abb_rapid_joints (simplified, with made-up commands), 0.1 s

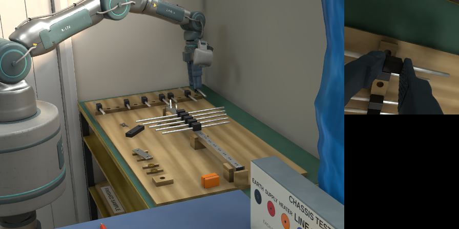R joints -27 67 46 -6 68 -157, 708 317 73, 2 -9 -100, 10 -99 9, 26. Torso joints 147. Base. Camera 177 -1748 707, 19 92 -33, 97 -22 -5
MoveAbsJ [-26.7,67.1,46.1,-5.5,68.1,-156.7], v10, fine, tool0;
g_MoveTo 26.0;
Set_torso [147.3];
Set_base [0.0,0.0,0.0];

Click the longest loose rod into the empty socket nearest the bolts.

MoveAbsJ [-23.6,59.9,58.1,-5.0,63.8,-150.7], v500, fine, tool0;
g_MoveTo 16.9;
Set_base [0.1,0.1,0.0];
